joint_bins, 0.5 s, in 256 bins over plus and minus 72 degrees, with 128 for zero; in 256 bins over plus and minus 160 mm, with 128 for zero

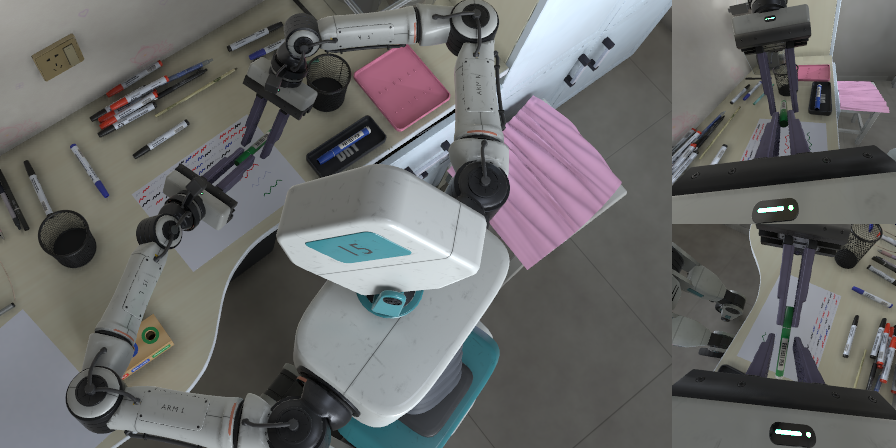R joints 91 58 -94 102 -63 66 -56, 456 -161 870, -2 55 -84, 100 4 0, 34. L joints 79 31 -96 98 -54 24 -52, 455 -119 881, 4 -90 -43, -100 -4 0, 14. Torso joints 278. Base. Camera 15 337 2335, 14 -30 -94, -80 -60 7

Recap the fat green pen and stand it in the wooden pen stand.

138 138 136 121 138 150 120 120 130 148 132 140 131 138 126 1 128 128 128 128
